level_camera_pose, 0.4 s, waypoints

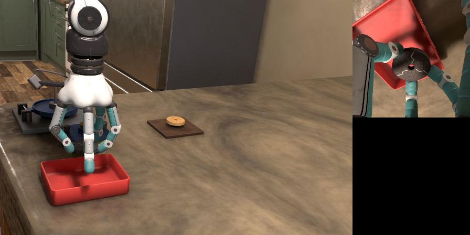R -148 341 730, 0 100 1, 83 0 56, 45, tips 0 -30 146, 90 -29 145, 18 25 146, -18 25 146, -95 -31 143. Base. Camera 421, 3 34 94, 100 -10 0
R463585433500600501583500556045t500500500i500500500m500500500r500500500l500500500 B500500500

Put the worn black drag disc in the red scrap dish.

R466588428500600500583500556030t500519491m489485492r511485492l495498496
